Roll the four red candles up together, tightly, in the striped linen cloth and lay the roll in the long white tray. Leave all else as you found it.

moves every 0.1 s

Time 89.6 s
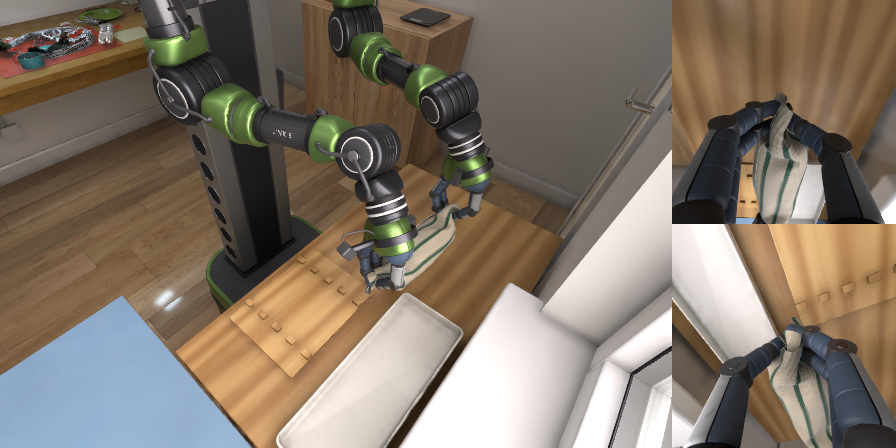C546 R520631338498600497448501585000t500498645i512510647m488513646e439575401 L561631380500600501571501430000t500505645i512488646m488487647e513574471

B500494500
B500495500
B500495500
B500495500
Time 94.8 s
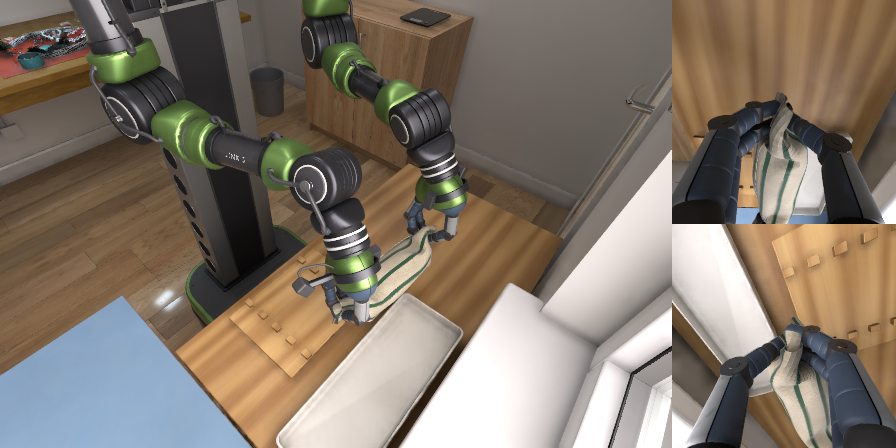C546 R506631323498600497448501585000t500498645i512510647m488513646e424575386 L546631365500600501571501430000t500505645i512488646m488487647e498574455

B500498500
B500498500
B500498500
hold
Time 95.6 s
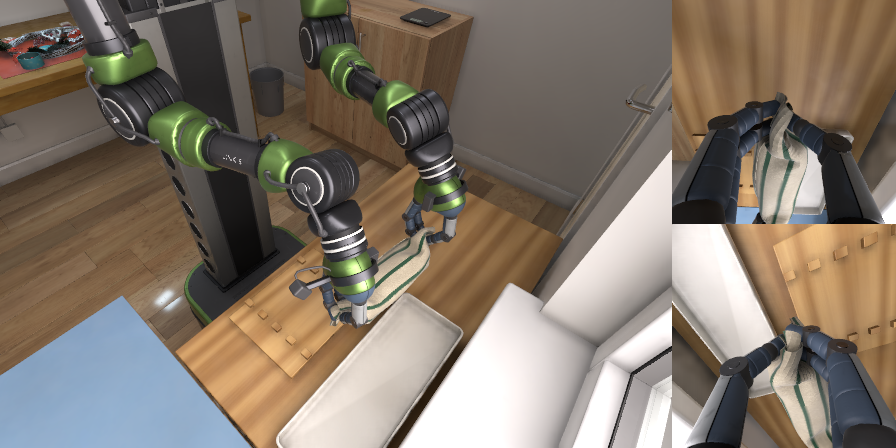C546 R505631322498600497448501585000t500498645i512510647m488513646e424575385 L546631364500600501571501430000t500505645i512488646m488487647e497574455

B500498500
hold
hold
hold
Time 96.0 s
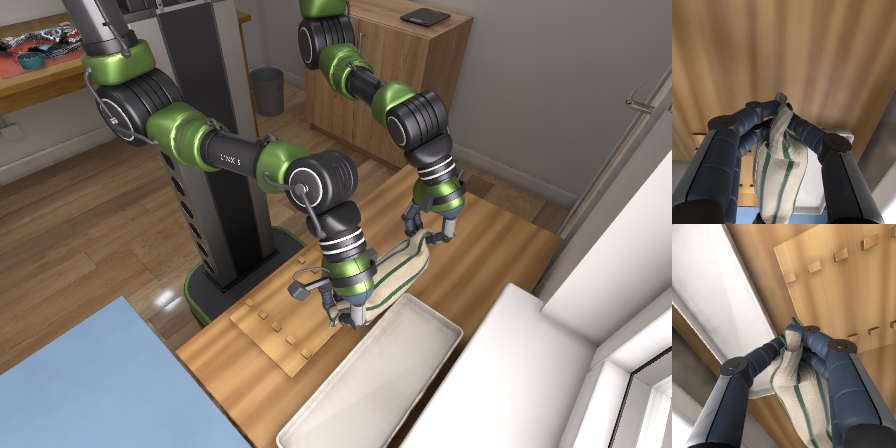C546 R504631322498600497448501585000t500498645i512510647m488513646e423575385 L545631363500600501571501430000t500505645i512488646m488487647e497574454

hold
R500499494499500499500 L499499495499500499500
R499499487 L498499487
R499500477498501497500 L497500478498499497500
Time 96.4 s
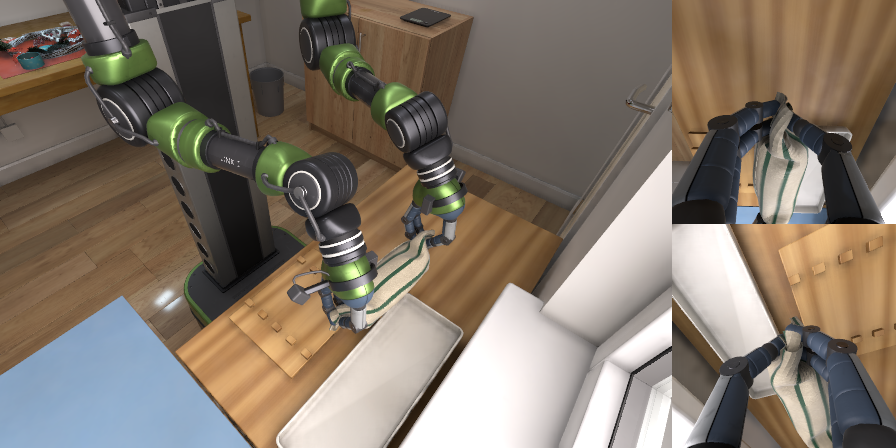C546 R504631319499600496448502585000t500498645i512510647m488513646e423575384 L545631361500600500571500430000t500505645i512488646m488487647e497574453

R499501471497501497500 L497501472497499497500
R498501467496502496500 L497501468496499496500
R499501466496502496500 L497500466496499496500
R499500465496502496500 L497500466496498496500
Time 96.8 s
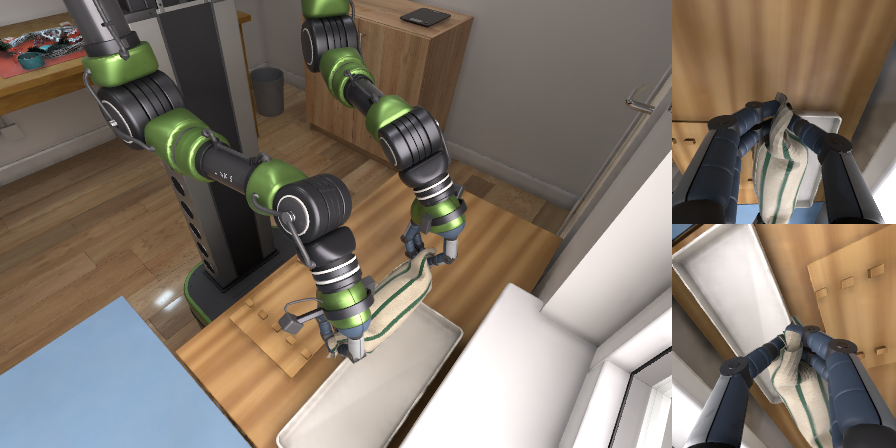C546 R504632308503600492450508586000t500498645i512510647m488513646e425575382 L544632350505600496572494431000t500505645i512488646m488487647e498572446

R499500465496501496500 L497500466496498496500
R498500465496501496500 L497500466496499496500
R499500465496501496500 L496500466496499496500
R499500465496502496500 L497500466496499495500
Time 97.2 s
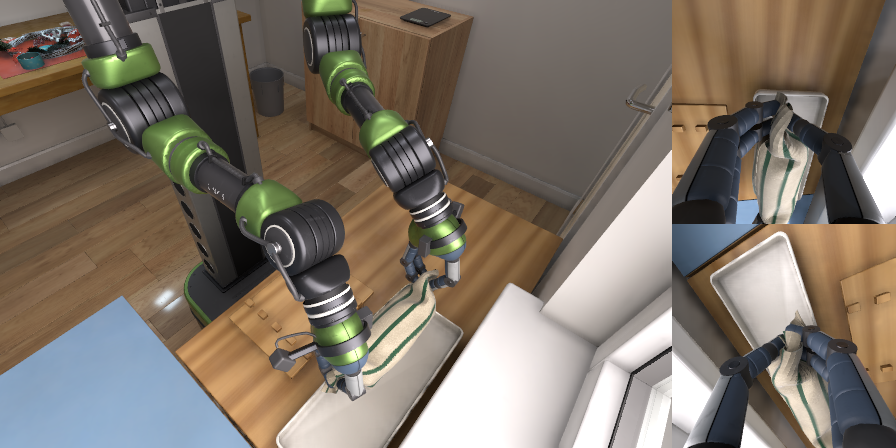C546 R503632295507599488451514586000t500498645i512510647m488513646e428574377 L543632337510599492573487433000t500505645i512488646m488487647e499569437

R499501465496502496500 L497501466495499495500
R499502465496502496500 L497502466495499495500
R499504467496501496500 L497505468496498496500
R499512475497501497500 L498514477497499497500
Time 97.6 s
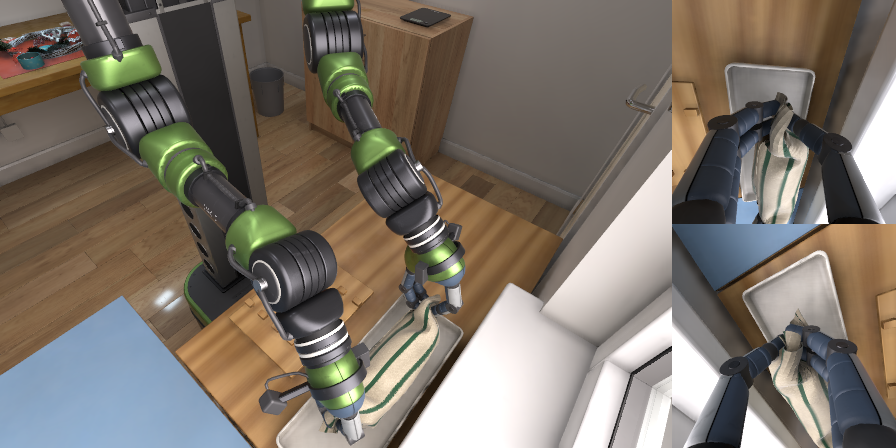C546 R503634283511598484454520586000t500498645i512510647m488513646e430572372 L541634325515598487573480435000t500505645i512488646m488487647e500565428

R499522485 L498523487
R496528496501500502500 L495529498501500502500
R493529504503500504500 L492528505503500505500
R490526508505500506500 L490525509505500507500
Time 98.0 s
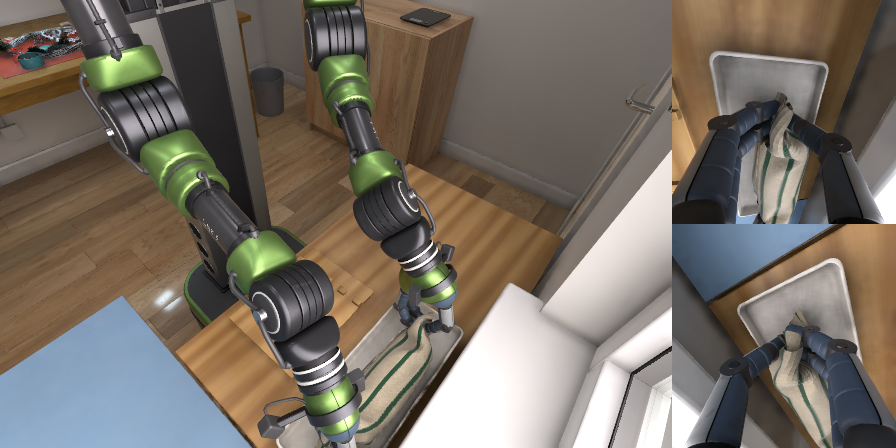C546 R501644281509599485453517587000t500498645i512510647m488513646e432571368 L539644324513599489574483435000t500505645i512488646m488487647e501561421

R490523509505500506500 L490522510505500507500
R490518509504500506500 L491517509504500506500
R492514508503500505500 L493513507503500505500
R495507505 L495508506502500503500
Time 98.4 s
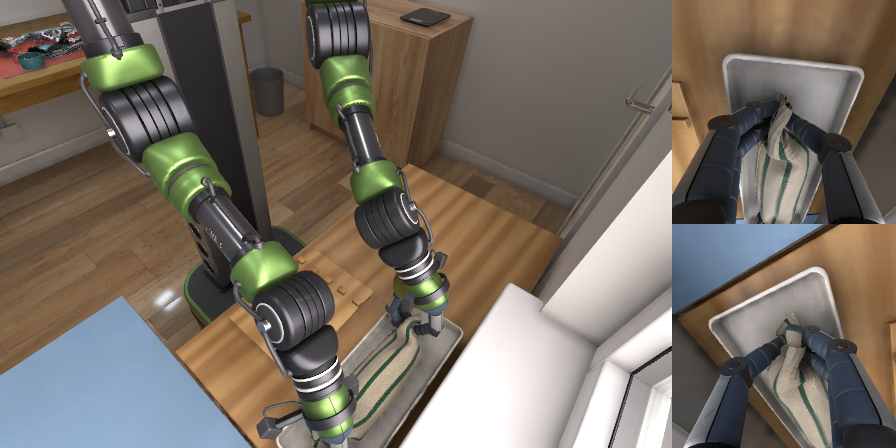C546 R498650283503600490452510587000t500498645i512510647m488513645e434570367 L537650327506600494575492434000t500505645i512488647m488487647e502559418

hold
R499500502
Lm500516493
hold
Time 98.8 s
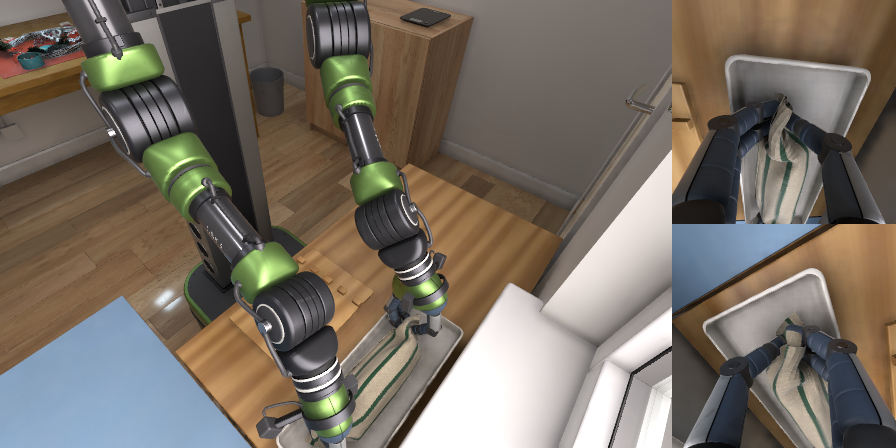C546 R498651284502600491452509587000t500498645i512510647m488513645e434570367 L536651327505600495575493434000t500505645i512488647m488487647e502558417

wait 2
Rt500517490i500485493m500488495 Lt500482490i500515494m500514494
Rt500503496i500494497m500495498 Lt500495496i500506497m500506497
Rt500488500i500505500m500503501 Lt500510499i500497499m500497499
Rt500482501i500509500m500506501 Lt500515500i500493500m500494500
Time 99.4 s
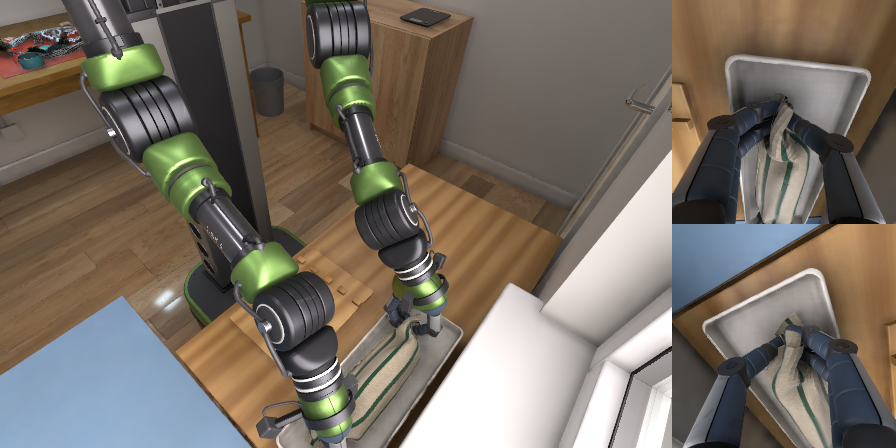C546 R498651284502600491452509587000t500495644i512510646m488512645e434570367 L536651327505600495575493434003t500507644i512488646m488487646e502558417

Rt500482501i500511500m500508501 Lt500515501i500492501m500492501
Rt500489500i500507500m500508501 Lm500495501
R500499501t500497500i500503500 Lt500503500i500498500
Rm500504501
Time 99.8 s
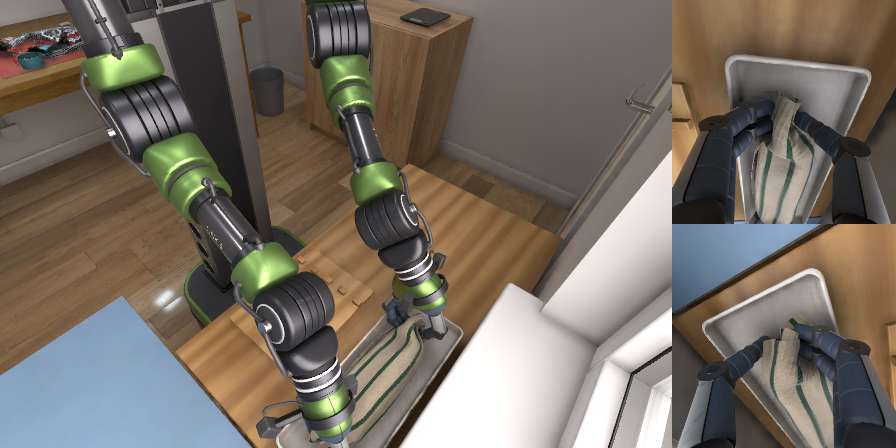C546 R498651284502600491452509587024t500479645i512519646m488520646e434570367 L536651327505600495575493434024t500521645i512481647m488481647e502558417

R498496498t500491500i500509500m500513500 L502496504t500508500i500491500m500491500
R493490494t500489500i500511500m500517500 L506490509t500511500i500488500m500488500
R490479492m500512500 L507480512m500490500
R489468494m500503500 L505468513t500505500
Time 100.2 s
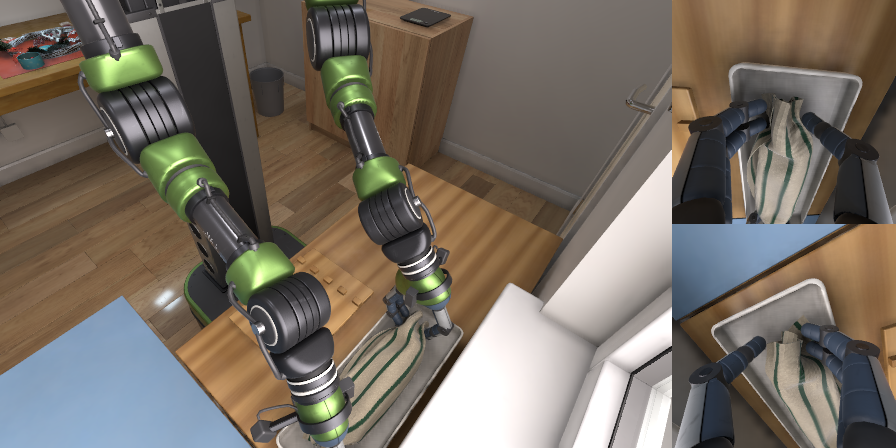C546 R496648282502600491452509588044t500470645i512528646m488534647e433570367 L538648329505600495575493434042t500530645i512472647m488472647e502561421

R489461501500500500500m500497500 L498461513i500498500
R487460510 L489460513
R484463518 L479463514
R481467525 L473467514
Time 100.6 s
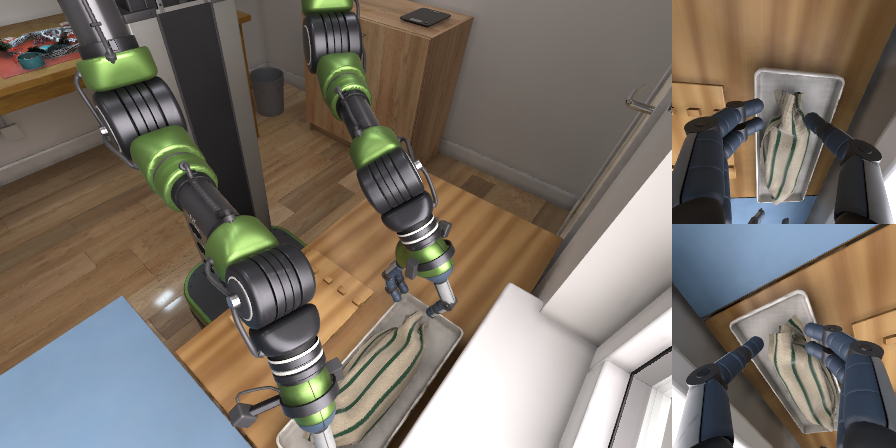C546 R492635284502600491452509588045t500468645i512530646m488531647e428572372 L535635333505600495575492434045t500532645i512470647m488470647e499567431

R481472526 L471473514
R484477524 L474478512
R489484517 L481484509
R494491510 L490491505
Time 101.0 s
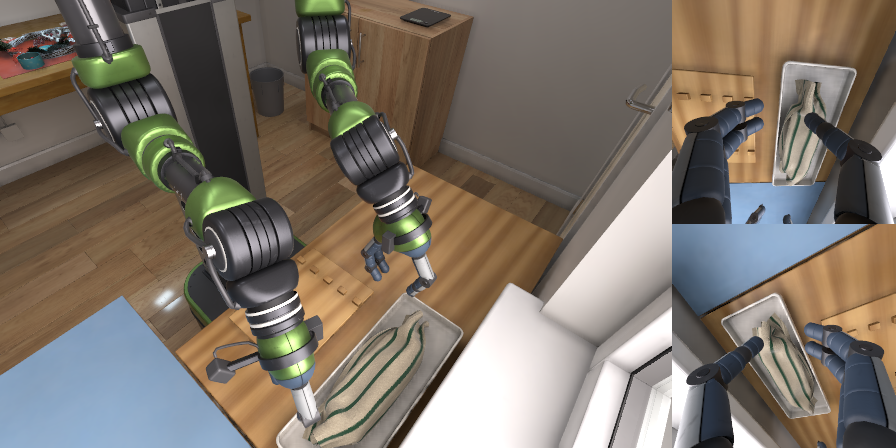C546 R486627292502600491452509587045t500468645i512530646m488531647e422575380 L526627337505600495575492434045t500532645i512470647m488470647e495570437

hold
hold
L500499501
hold
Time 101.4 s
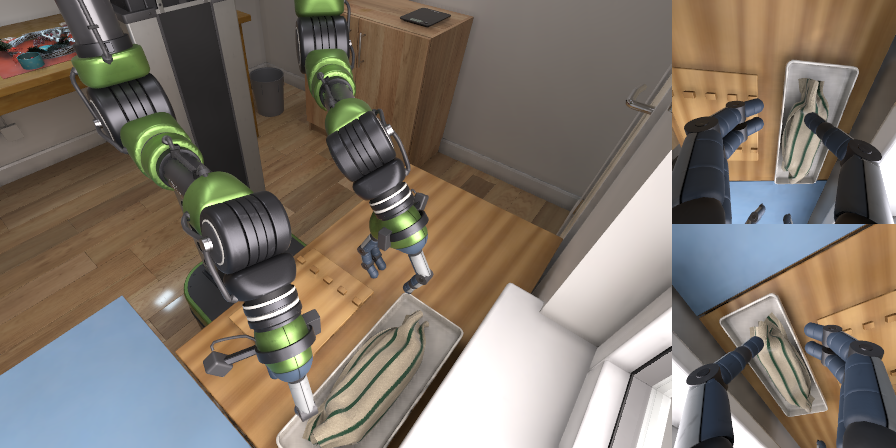C546 R486626293502600491452509588045t500468645i512530646m488531647e421575380 L526626338505600495575493434045t500532645i512470647m488470647e495570438

hold
hold
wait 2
R499499502
R499499502
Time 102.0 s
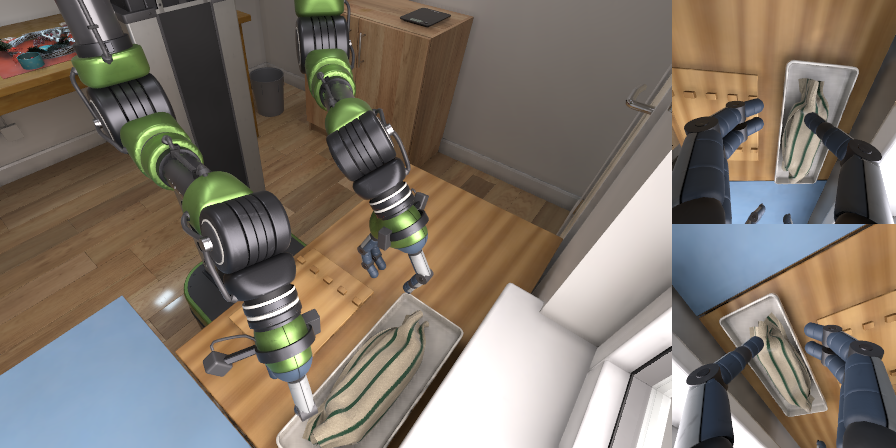C546 R486626293502600491452509588045t500468645i512530646m488531647e421575380 L526626338505600495575493434045t500532645i512470647m488470647e495570438

hold
hold
R505501503501500500500t500495500i500505500m500504500
R510503506501499500500t500487500i500513500m500512500
R515504508501498501500t500479500i500521500m500520500
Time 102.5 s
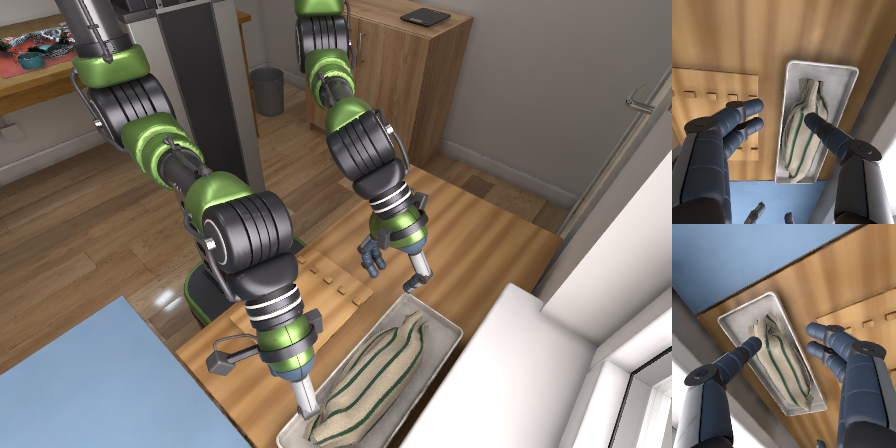C546 R487627294502600492452508587053t500464645i512534646m488534647e422575380 L526626338505600495575493434045t500532645i512470647m488470647e495570438

R516504509501498501500t500475500i500526500m500526500
R516504509501498500500t500478500i500523500m500523500
R516504509501498500500t500485500i500516500m500516500
R516504509502497500500
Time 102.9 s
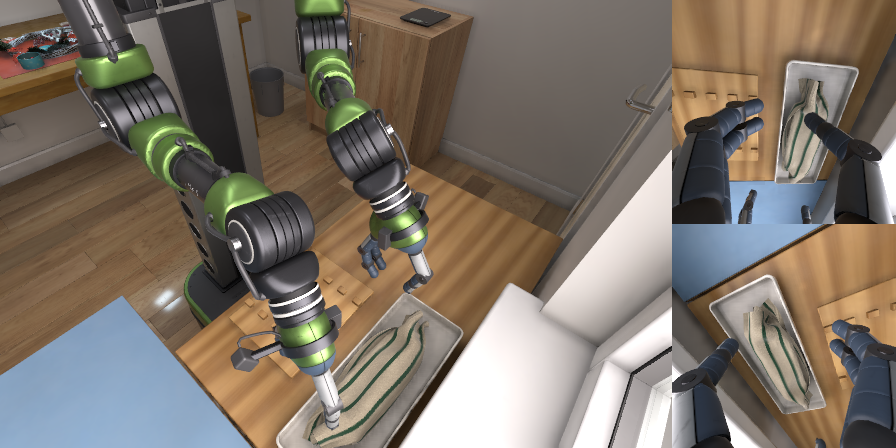C546 R493628296501600493450507586107t500437646i512562647m488562647e424574379 L526626338505600495575493434045t500532645i512470647m488470647e495570438

R516504509
R516505509502498500500
R516505508501498500500
R516505508501498501500
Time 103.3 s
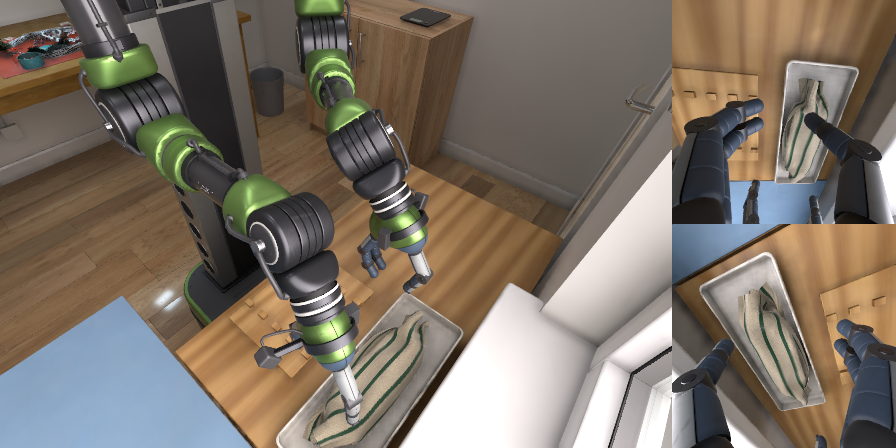C546 R499630299501600495448505585113t500434646i512565647m488565647e427574377 L526626338505600495575493434045t500532645i512470647m488470647e495570438

R516504509501497501500
R516504509
R517504509501498500500
R516505509502498500500
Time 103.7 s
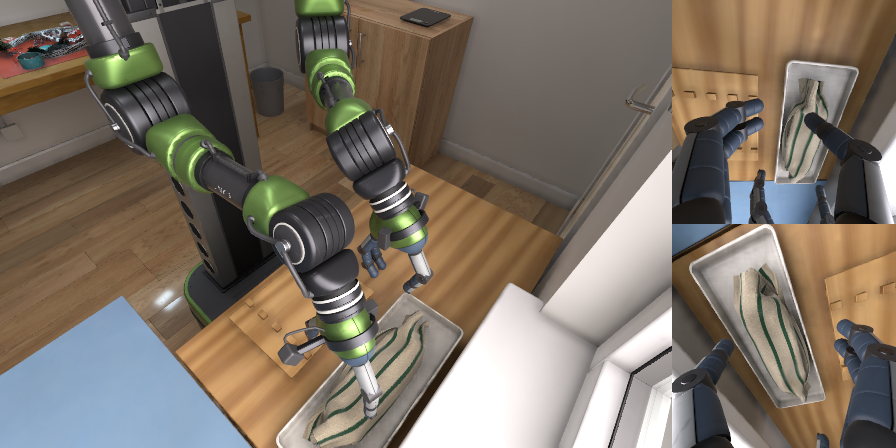C546 R504632301500600497445503584113t500434646i512565647m488565647e430573376 L526626338505600495575493434045t500532645i512470647m488470647e495570438

R516505509502498500500
R516505509502497500500
R516505509502497500500
R514507508502497500500
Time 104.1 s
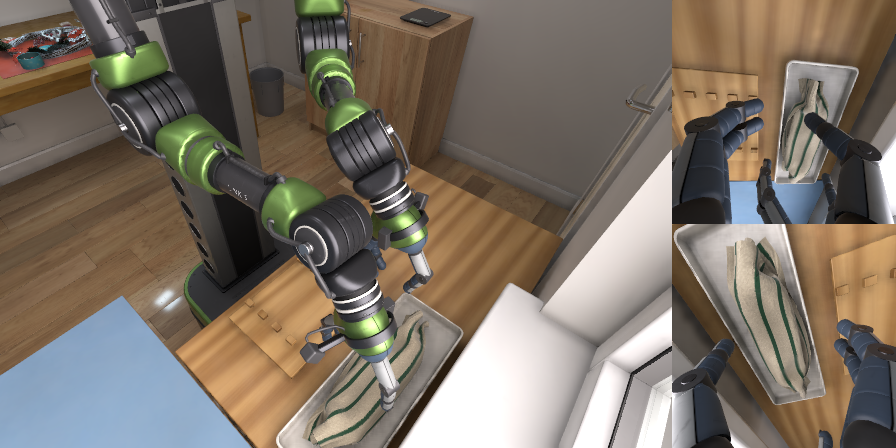C546 R510634304500600499443501582113t500434646i512565647m488565647e433572374 L526626338505600495575493434045t500532645i512470647m488470647e495570438

R514509508
R512511507501498500500
R510513506
R507515504
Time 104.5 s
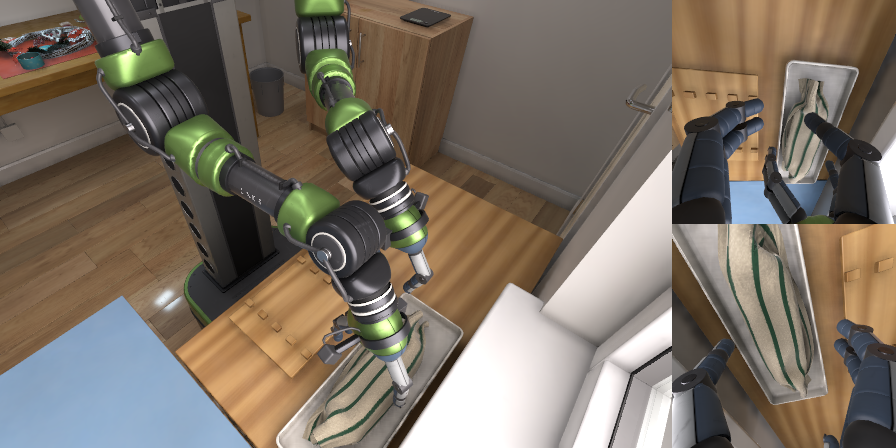C546 R515638306500600501441499581113t500434646i512565647m488565647e437571373 L526626338505600495575493434045t500532645i512470647m488470647e495570438

R505517503
R502518503
R500518502
R499517502
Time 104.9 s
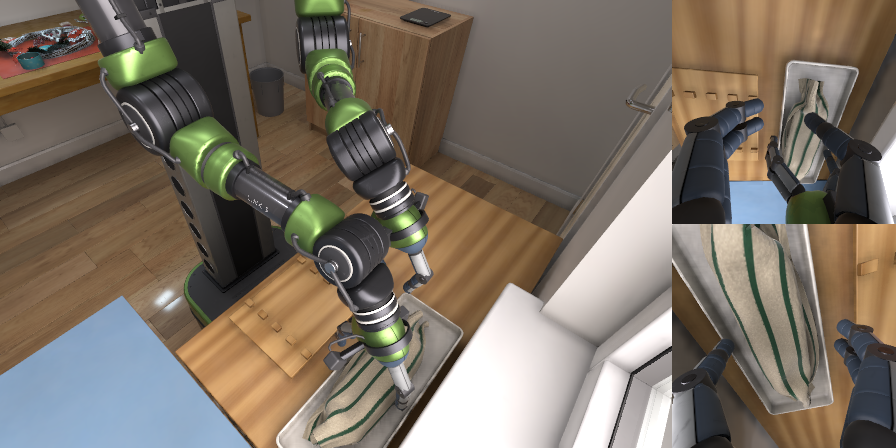C546 R516645306500600501441499580113t500434646i512565647m488565647e438570372 L526626338505600495575493434045t500532645i512470647m488470647e495570438

R500516501
R500514501
R500511501t500503500i500497500m500497500
R498507502t500503501i500499500m500499500
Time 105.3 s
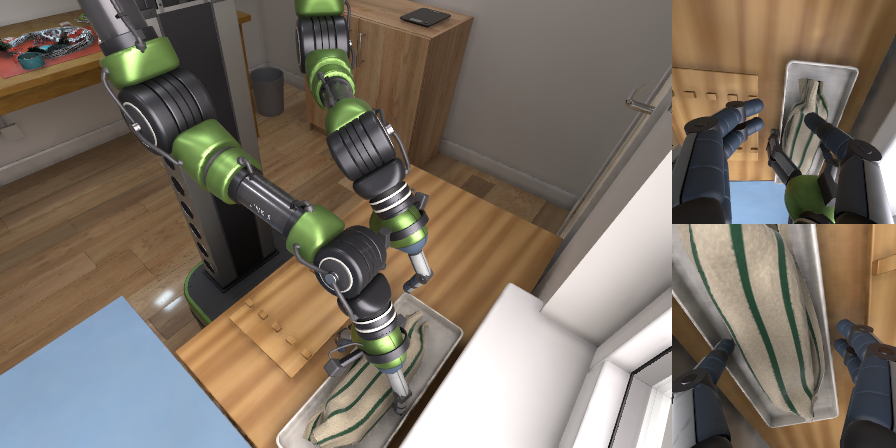C546 R516650306500600501441499580112t500435646i512564647m488564647e440569371 L526626338505600495575493434045t500532645i512470647m488470647e495570438

Rt500506502i500496501m500497501
R497500503t500504500i500496500m500497500
R497499503t500502499m500497499
R497499503t500501499i500497499
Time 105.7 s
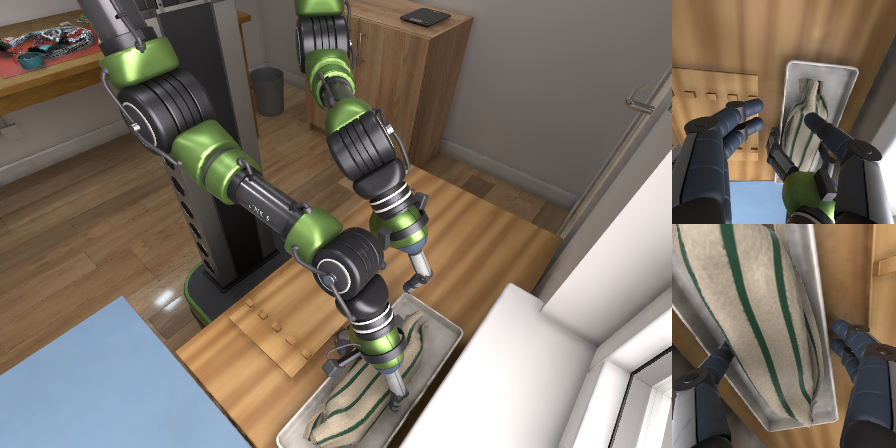C546 R515651307500600501441499580103t500440646i512560647m488560647e439570371 L526626338505600495575493434045t500532645i512470647m488470647e495570438

R497499503t500503499i500497499m500497499
R497499503t500504500i500496500m500496500
R496499504t500505500i500495500m500495500
R496499504t500505500i500495500m500495500
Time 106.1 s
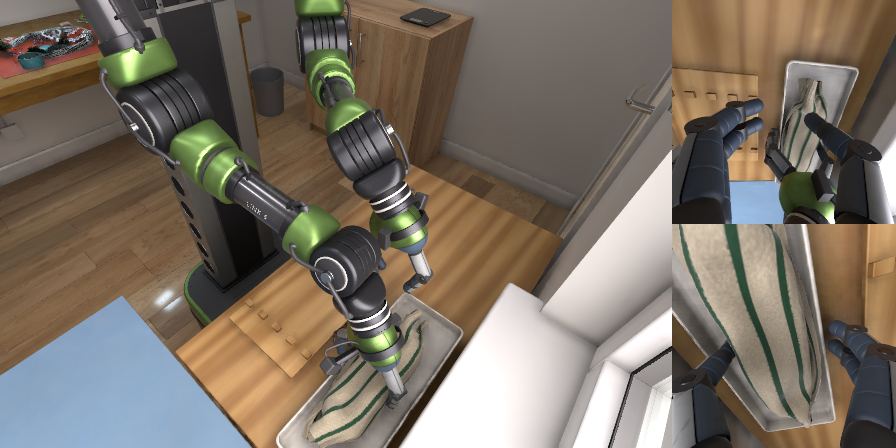C546 R515651308500600501441500580097t500442645i512556647m488557647e438570372 L526626338505600495575493434045t500532645i512470647m488470647e495570438

R496499504t500505500i500495500m500495500
Rt500505500i500495500m500495500
R497500503t500506500i500495500m500495500
Rt500506500i500496500m500495500
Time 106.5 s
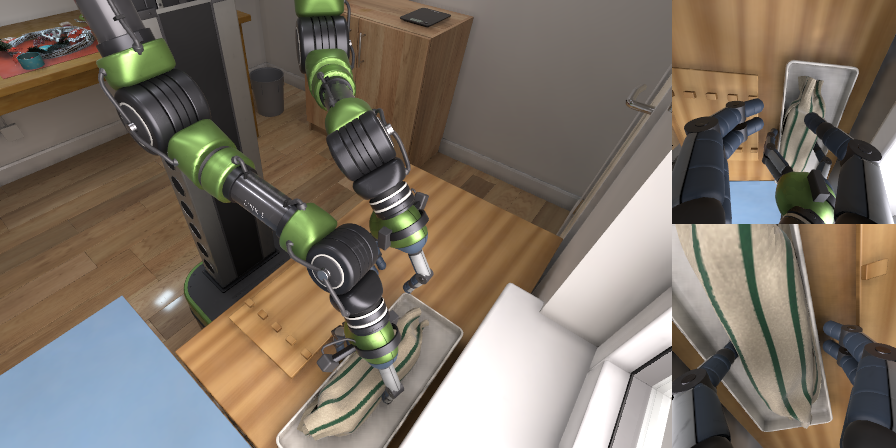C546 R514651309500600501441500580087t500446645i512550647m488551646e437571373 L526626338505600495575493434045t500532645i512470647m488470647e495570438

Rt500503500i500499500m500498500
Rt500507500i500496500m500495500
Rt500503500i500498500m500498500
Rt500507500i500496500m500496500
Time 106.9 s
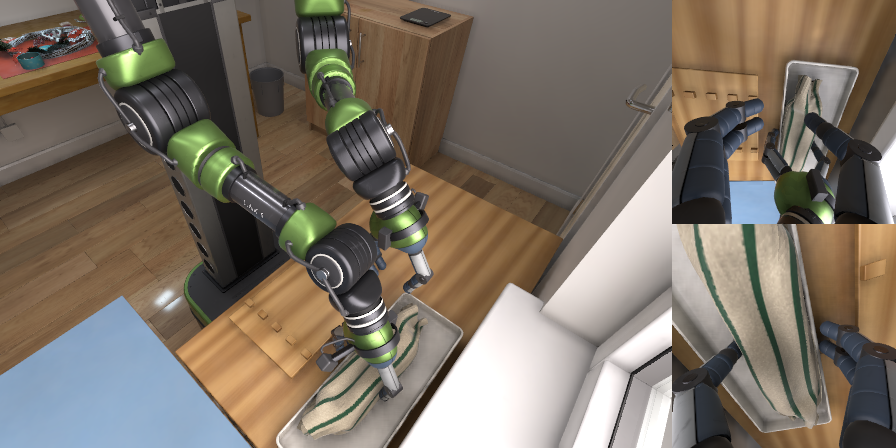C546 R513651309500600501441499580079t500451645i512546647m488546646e437571373 L526626338505600495575493434045t500532645i512470647m488470647e495570438

Rt500501500i500501500m500501500
Rt500501501
hold
hold
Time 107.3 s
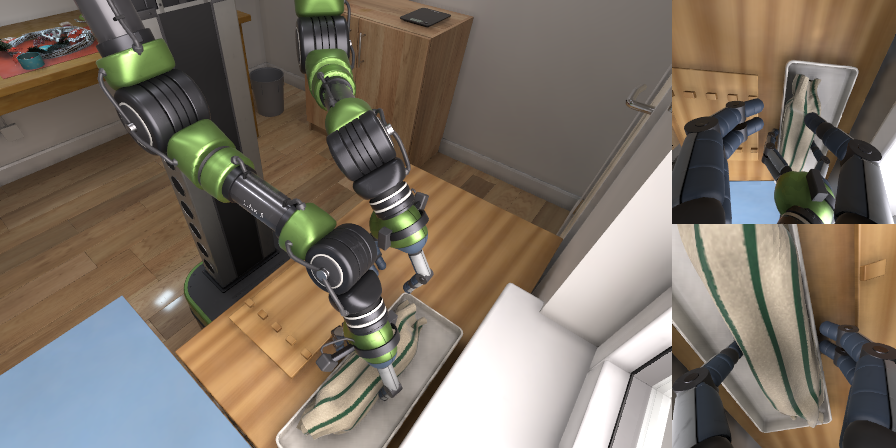C546 R513651309500600501441499580079t500451646i512547647m488547646e437571373 L526626338505600495575493434045t500532645i512470647m488470647e495570438

hold
Rt500502500
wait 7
Rt500502499
R499498501t500497499i500505500m500505500
R500494501t500493500i500507500m500507500
R501489500t500492500
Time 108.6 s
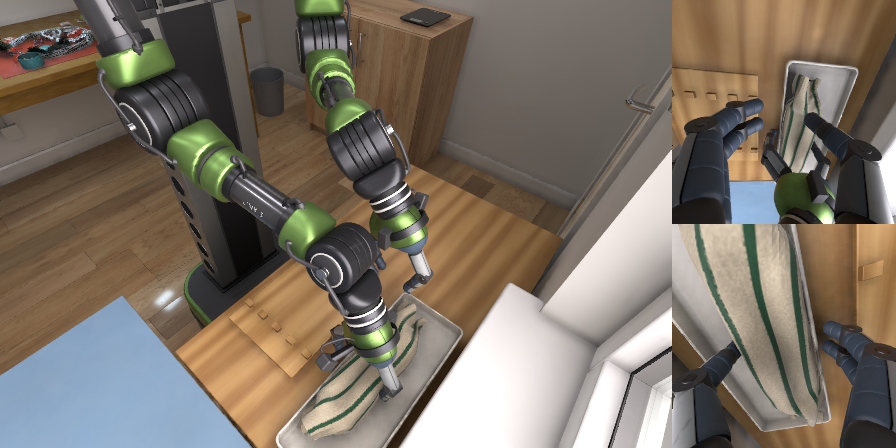C546 R513650309500600501441499580087t500447645i512552647m488552647e436571373 L526626338505600495575493434045t500532645i512470647m488470647e495570438

R501480500t500495500i500504500m500504500
R500473500
R495466502
R489462503
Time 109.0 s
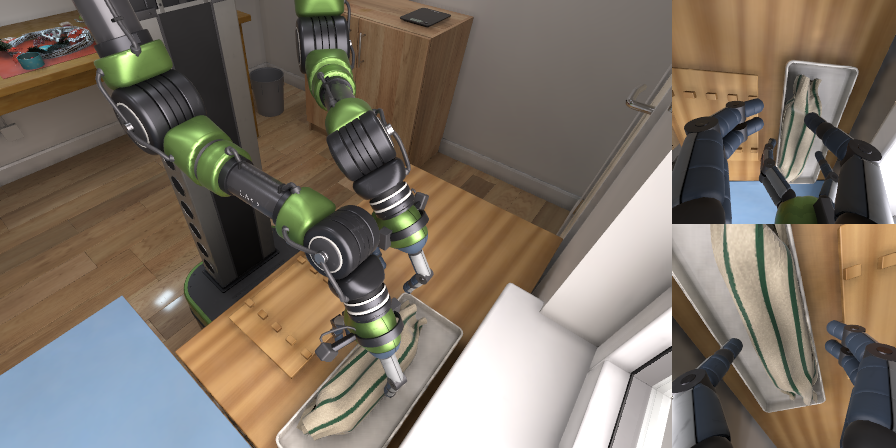C546 R513641309500600501441500580093t500444645i512554647m488554647e435571374 L526626338505600495575493434045t500532645i512470647m488470647e495570438

R481461505
R476463506
R475469506
R479475505
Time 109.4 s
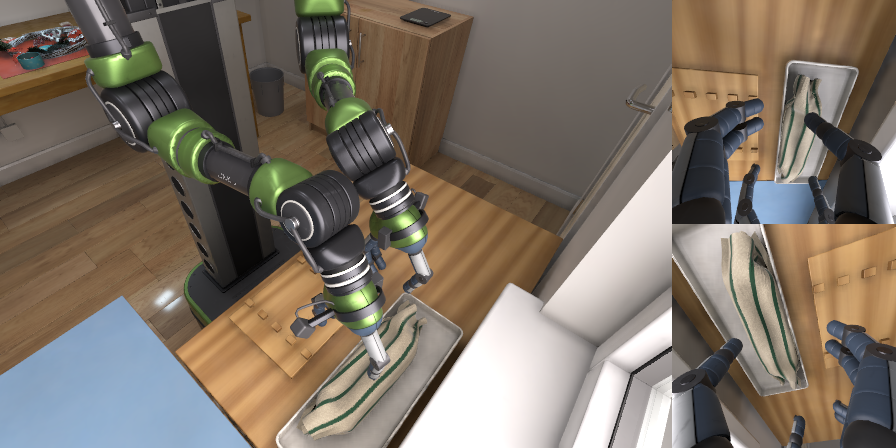C546 R505629311500600501441500580093t500444645i512554647m488554647e428574379 L526626338505600495575493434045t500532645i512470647m488470647e495570438

R487484504
R494492502
hold
hold
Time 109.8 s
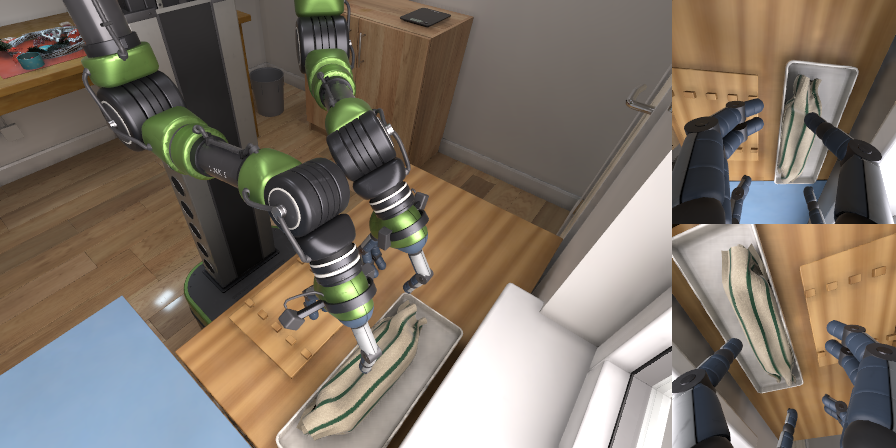C546 R503626311500600501441500580093t500444645i512554647m488554647e426574380 L526626338505600495575493434045t500532645i512470647m488470647e495570438

hold
hold
hold
hold
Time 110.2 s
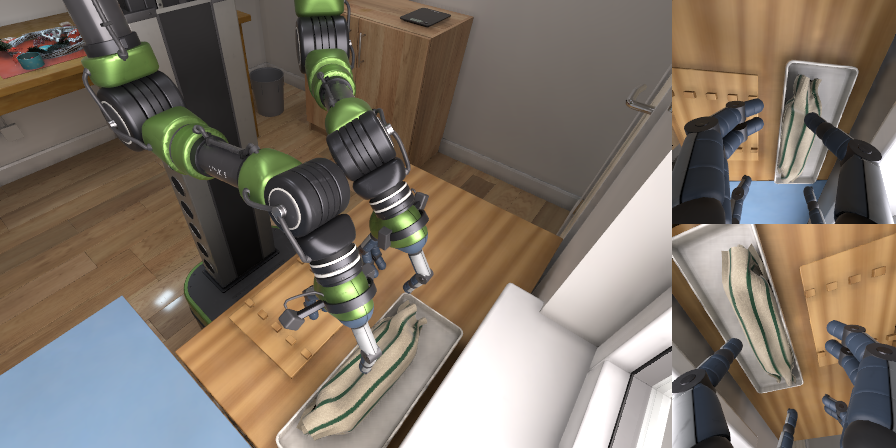C546 R503626311500600501441499580093t500444645i512554647m488554647e426574380 L526626338505600495575493434045t500532645i512470647m488470647e495570438

hold
hold
hold
hold
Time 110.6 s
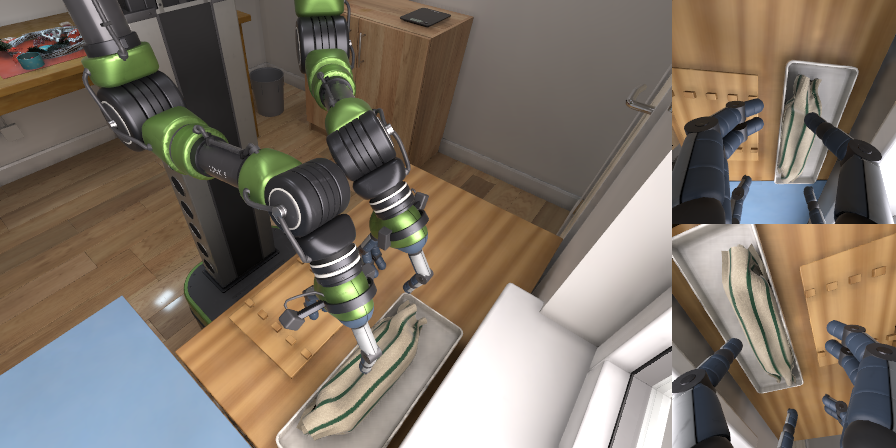C546 R503626311500600501441499580093t500444645i512554647m488554647e426574380 L526626338505600495575493434045t500532645i512470647m488470647e495570438

done
